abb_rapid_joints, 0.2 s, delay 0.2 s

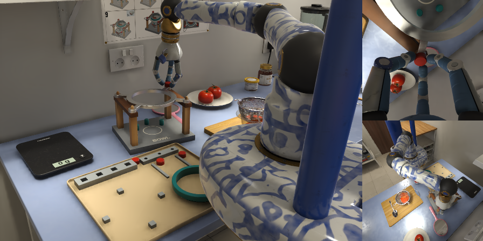R joints 49 85 90 71 -90 84 16, 655 -145 162, 14 -2 -99, 98 12 13, 21, tips 0 -23 148, 13 10 148, -13 9 147. Torso joints 575. Base. Camera -231 557 526, 69 -60 -42, -65 -76 1
MoveAbsJ [48.8,85.3,89.6,71.1,-89.5,84.4,15.5], vmax, fine, tool0;
g_MoveTo 20.6;
Set_thumb [0.0,-23.1,147.7];
Set_index [12.5,10.3,147.5];
Set_middle [-12.9,8.6,146.9];
Set_torso [574.8];
Set_base [0.0,0.0,0.0];

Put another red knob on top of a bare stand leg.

MoveAbsJ [48.8,85.4,89.6,71.0,-89.6,84.4,15.5], vmax, fine, tool0;
g_MoveTo 35.9;
Set_thumb [0.0,-36.6,146.4];
Set_index [17.4,11.2,147.4];
Set_middle [-18.4,10.7,146.9];
